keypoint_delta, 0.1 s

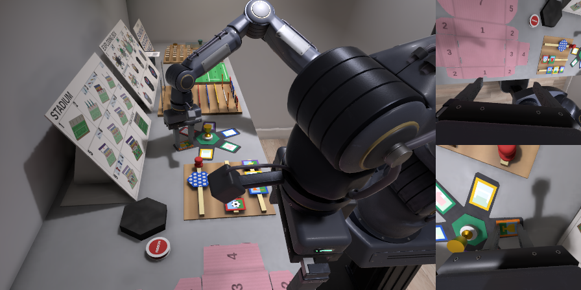R -104 552 820, 0 100 0, -88 0 -47, 36. L 92 313 247, -1 97 26, -6 -26 96, 110. Base. Camera 567, 1 57 82, 100 -1 0

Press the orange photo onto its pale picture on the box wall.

R500500500499501500499501500 L500500500 B500500500
